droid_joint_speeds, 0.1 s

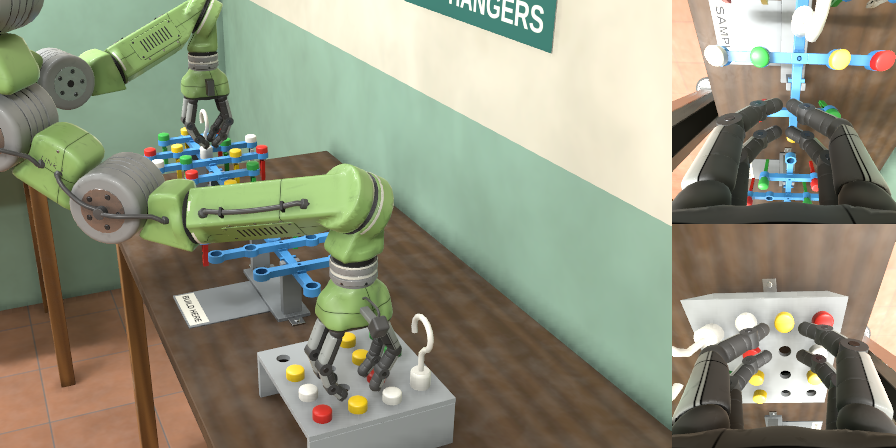R joints 36 1 47 53 136 126 -81, 454 -464 931, 0 0 -100, -100 -1 0, 31, tips 18 -23 147, 18 24 147, -18 23 146, -18 -23 147. L joints 19 -16 72 54 123 143 -74, 471 328 1010, -1 0 -100, 100 1 -1, 3, tips 18 9 147, 18 -9 147, -18 -10 147, -18 10 147. Torso joints 829. Base. Camera 76 -1335 1584, 34 84 -41, 93 -38 0

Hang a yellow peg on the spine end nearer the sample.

[0.00, 0.03, -0.10, 0.00, 0.07, -0.12, 0.07, 0.75, 0.000, 0.000, 0.000, 0.000, 0.000, 0.000, 0.000, 0.000, 0.000, 0.000, 0.000, 0.000, 0.00, 0.00, 0.00, 0.00, 0.00, 0.00, 0.00, 0.98, 0.000, 0.000, 0.000, 0.000, 0.000, 0.000, 0.000, 0.000, 0.000, 0.000, 0.000, 0.000, -0.001, 0.000, 0.000, 0.00]
